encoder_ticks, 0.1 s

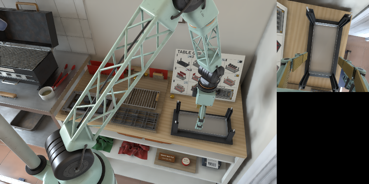R joints 34 40 117 -1 23 46, 588 -382 94, -1 0 -100, -98 -19 1, 138. Torso joints 153. Base. Camera -176 -402 1054, 61 32 -72, 41 -91 -5
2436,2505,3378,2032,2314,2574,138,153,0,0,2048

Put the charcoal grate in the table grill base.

2398,2470,3431,2040,2302,2605,98,153,0,0,2048
